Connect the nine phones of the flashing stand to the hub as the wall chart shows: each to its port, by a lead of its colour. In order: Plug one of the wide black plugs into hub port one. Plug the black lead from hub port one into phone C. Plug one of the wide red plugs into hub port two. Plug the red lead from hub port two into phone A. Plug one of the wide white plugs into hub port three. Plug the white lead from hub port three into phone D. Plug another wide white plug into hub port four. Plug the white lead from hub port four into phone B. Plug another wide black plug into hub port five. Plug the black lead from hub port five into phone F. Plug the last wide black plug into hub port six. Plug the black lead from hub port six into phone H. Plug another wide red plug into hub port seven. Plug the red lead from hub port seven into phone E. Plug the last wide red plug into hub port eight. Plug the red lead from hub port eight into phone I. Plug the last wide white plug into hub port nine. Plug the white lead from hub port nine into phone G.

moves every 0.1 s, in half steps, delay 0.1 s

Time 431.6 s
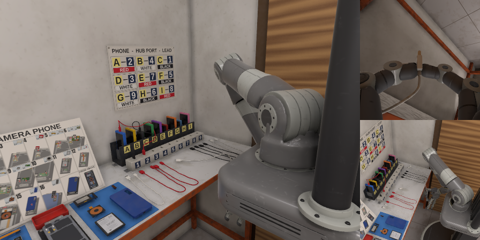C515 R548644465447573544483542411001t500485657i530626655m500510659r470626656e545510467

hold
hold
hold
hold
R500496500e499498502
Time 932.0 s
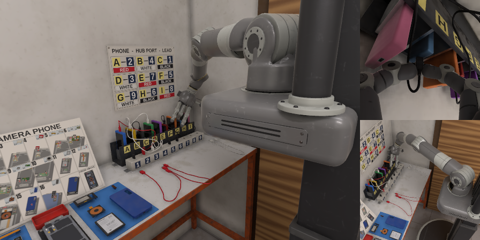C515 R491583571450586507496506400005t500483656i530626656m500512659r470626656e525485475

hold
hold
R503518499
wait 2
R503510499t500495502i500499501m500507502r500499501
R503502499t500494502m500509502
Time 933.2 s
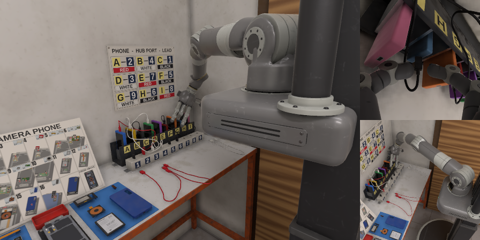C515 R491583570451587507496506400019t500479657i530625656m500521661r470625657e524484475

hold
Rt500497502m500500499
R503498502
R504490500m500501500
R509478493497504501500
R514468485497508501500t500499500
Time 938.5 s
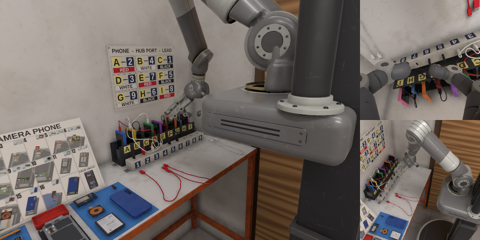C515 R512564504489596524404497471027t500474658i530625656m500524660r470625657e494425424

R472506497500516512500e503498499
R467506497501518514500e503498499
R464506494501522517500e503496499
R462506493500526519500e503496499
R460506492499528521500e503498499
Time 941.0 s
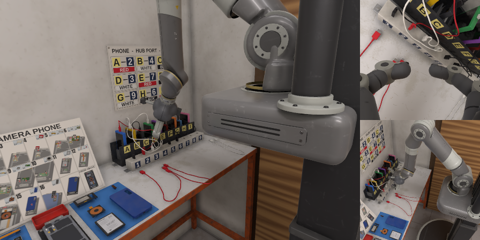C515 R472572481472583547527460587027t500474658i530625656m500524660r470625657e498420421

R502508462485538514500
R504508463486536512500
R505510461487536511500e503496495
R503508460487534511500e505496499
R504506465488530509500e504494498
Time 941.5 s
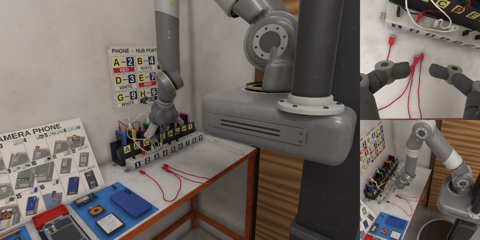C515 R473575470478586545562477575027t500474658i530625656m500524660r470625657e499419419

R503506467489528507500e504496498
R503506467489526507500e504496498
R504506470490524505500e502496497
R505504473492520505500
R504504474492516505500
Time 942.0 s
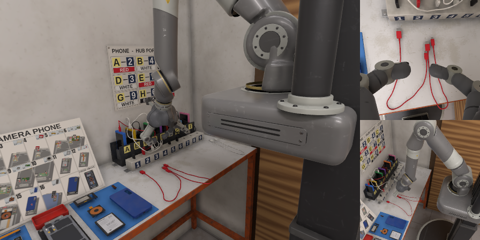C515 R474577461483589541581489557027t500474658i530625656m500524660r470625657e500418419

R503504479493516503500
R502502485495512501500e502498501
R503502488496508502500e506498506
R502502492496506502500e502500501
hold
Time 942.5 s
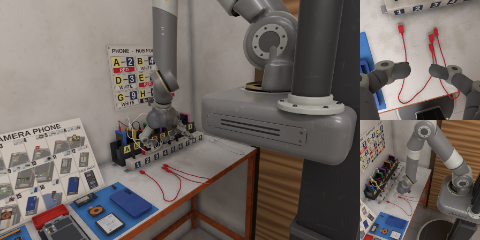C515 R475577456485591539588494548027t500474658i530625656m500524660r470625657e500417418

hold
hold
hold
hold
R495506504
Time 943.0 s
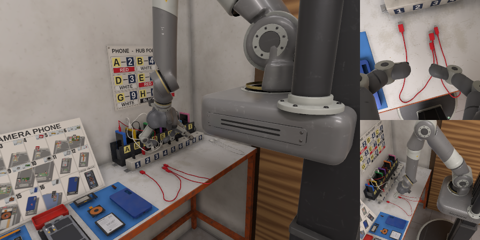C515 R475577455485591538588494547027t500474658i530625656m500524660r470625657e500417418

R488516509
R477528514
R469538521
R458548526
R454556530
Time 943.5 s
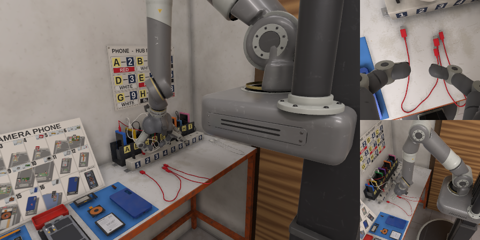C515 R469585459486591538588494547027t500474658i530625656m500524660r470625657e495423422

R454558530
R454558530
R457556528
R463556527
R470548522
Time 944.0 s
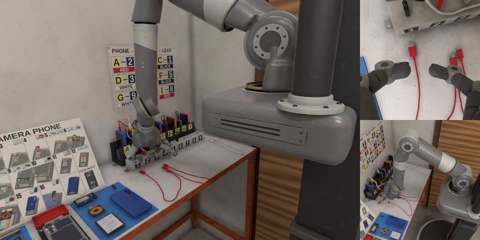C515 R456601468486591538588494547027t500474658i530625656m500524660r470625657e483440428

R481538516
R489526510
R494516506
hold
R500502500
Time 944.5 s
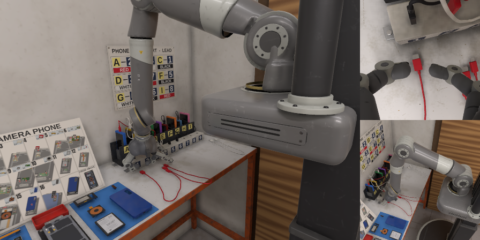C515 R452610471486591538588494547027t500474658i530625656m500524660r470625657e479450431

R500500500
hold
hold
R500504500
R501510498
R503518499
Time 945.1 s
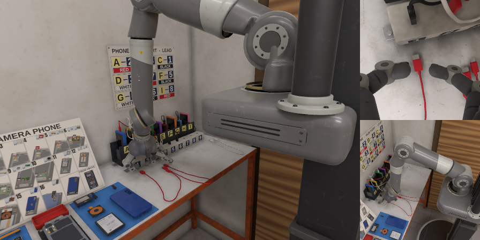C515 R452610471485591538588494547027t500474658i530625656m500524660r470625657e479451431

R502522501
R500522500
R500520500
R503516499
R500508500
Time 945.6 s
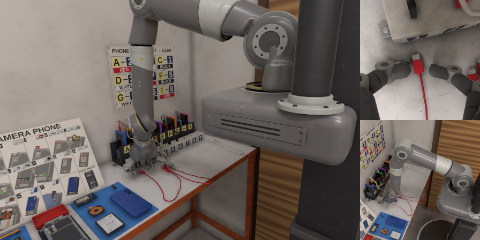C515 R452616471486591538588494547027t500474658i530625656m500524660r470625657e478456434

R500504500
hold
hold
Rt500506501m500495500
Rt500506500
Rm500495500
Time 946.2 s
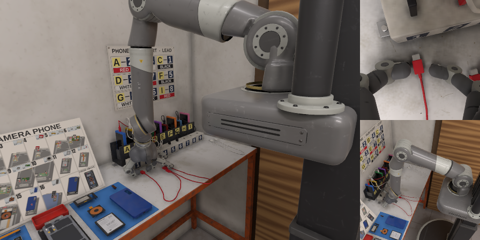C515 R452617471486591538588494547026t500474658i530625656m500523660r470625656e477457433

Rt500504500m500495500
Rm500495500
Rt500502500m500495500
Rt500503500m500495500
Rt500499500m500499500
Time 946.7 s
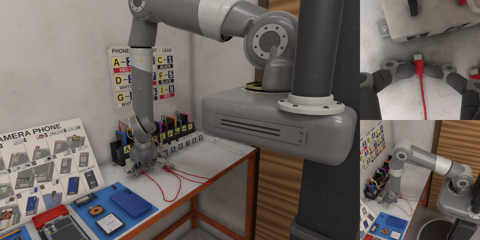C515 R452617471486591538588494547012t500480658i530625656m500516660r470626656e477457433

Rt500505497i500497503m500491495r500496503
Rt500510495i500494505m500483490r500493506
Rt500514492i500493506m500478486r500493506
Rt500513494i500492506m500481489r500493506
Rt500513493i500492506m500480488r500493506
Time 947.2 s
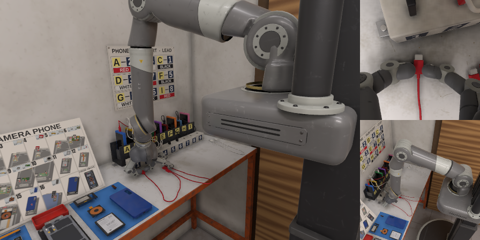C515 R452617471486591538588493547009t500481658i530620661m500513659r470624657e477457433

Rt500514492i500492506m500479487r500493506
Rt500514492i500492505m500478486r500493506
Rt500515492i500492505
Ri500492505r500493506
Ri500512491r500503497
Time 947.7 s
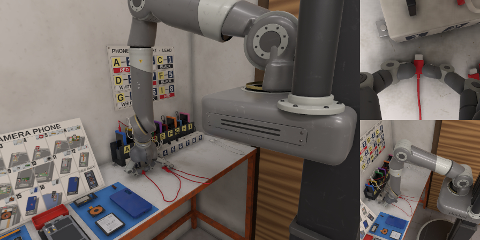C515 R452617471486591539588493547008t500481658i530608669m500513660r470623658e477457433

Ri500513491m500477486
hold
Ri500508493
Ri500507495
hold
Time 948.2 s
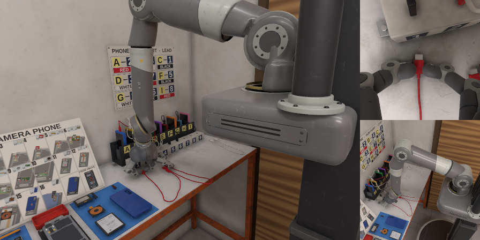C515 R452617471486591538588494547008t500482658i530619661m500513660r470626655e477457434

Ri500503497
hold
hold
hold
R500496500
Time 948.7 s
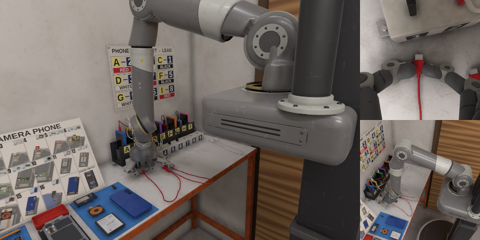C515 R452617471486591538588494547008t500482658i530621661m500513660r470626655e478457434

R500488500
R499478502
R500470500
R500464500
R500464500
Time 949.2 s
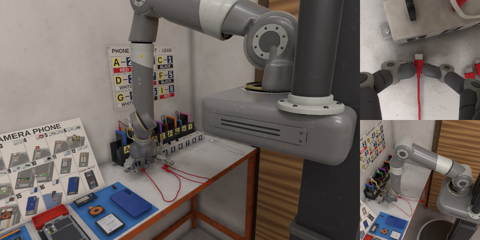C515 R452612471485591538588494547008t500482659i530620661m500513661r470626655e479452432

R501478498
hold
hold
hold
R500492500501496498500
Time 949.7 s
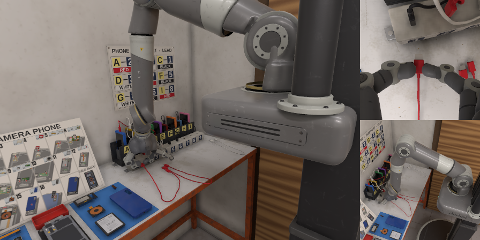C515 R452607471485591538588494547008t500482659i530620661m500513661r470626655e480448430

R499484497501492498500
R500474496499486497500
R501464494498478496500
R499452495499470495500
R499446490499468495500
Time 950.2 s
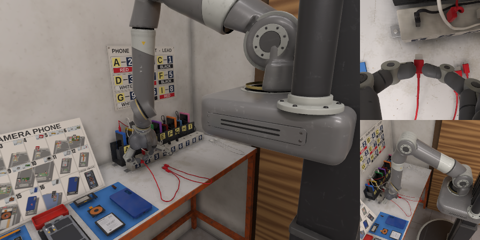C515 R452601470483592536582492557008t500482659i530620661m500513661r470626655e482442429

R497444489500466496500
R499444490500466496500
R500444493500466496500
R498444492500466496500
R499446490500466496500
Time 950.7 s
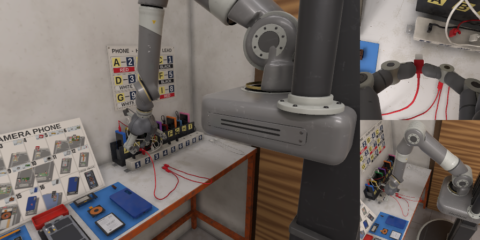C515 R452586468476592530558488580008t500482659i530620661m500513661r470626655e492428426

R500448493500466496500
R501448494503466495500
R500448493503466495500
R498450492503466495500
R500450493503464495500
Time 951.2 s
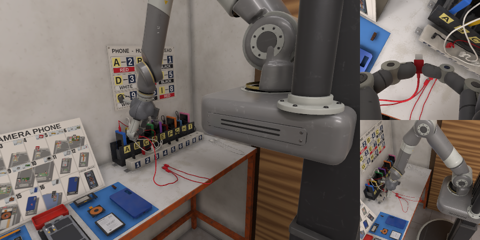C515 R451571465472593524528484595008t500482659i530620661m500513661r470626655e504417422

R501450494505464496500
R500450493505466496500
R500450493505466496500
R501450494505466496500
R505452496506466494500
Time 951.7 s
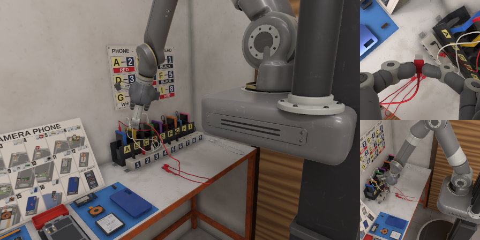C515 R451557462468593519493478597008t500482659i530620661m500513661r470626655e516409419

R505452496506466494500
R504454493506466494500
R506454494508466495500
R506454494507466497500
R506454494507466497500
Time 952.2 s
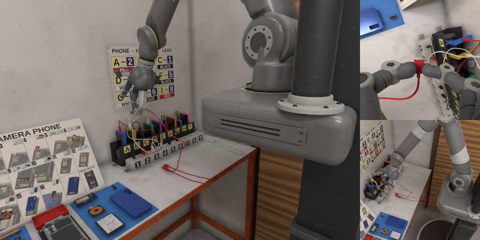C515 R453543461468593515460473588008t500482659i530620661m500513661r470626655e528403415

R506456494508466495500
R506456494506466494500
R508456495508466495500
R508458498508466495500
R511460497509466493500
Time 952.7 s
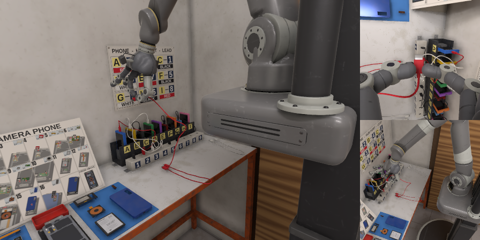C515 R455530459467594511432469567008t500482659i530620661m500513661r470626655e537399410

R511462497509468493500
R509462496509468493500
R509460496508466495500
R511460497508466495500
R511462497509468493500
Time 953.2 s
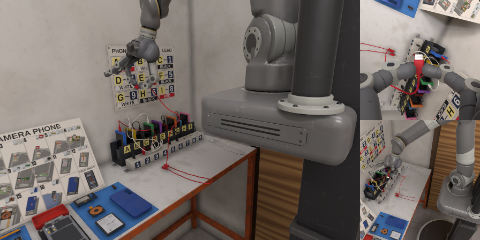C515 R457519458469595509413468538008t500482659i530620661m500513661r470626655e542396402

R511464497510468492500
R513464498510466492500
R513464498509466493500
R513466498509468493500
R514466499510468492500
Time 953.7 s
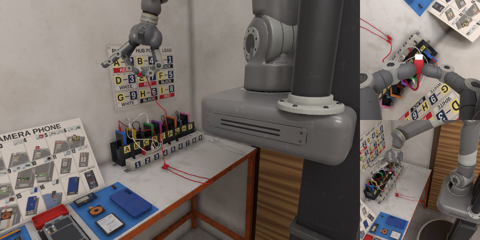C515 R461509457472596508404472505008t500482659i530620661m500513661r470626655e544395393

R514466499510468492500
R512468500510466492500
R512470500510466492500
R510472499508468491500
R509472501508468491500
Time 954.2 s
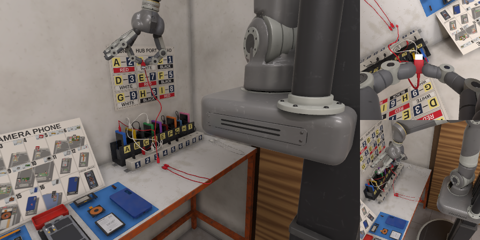C515 R465500457476597509406480471008t500482659i530620661m500513661r470626655e546394386

R509474501510468492500
R509478501510472492500
R504486500506484494500
hold
hold
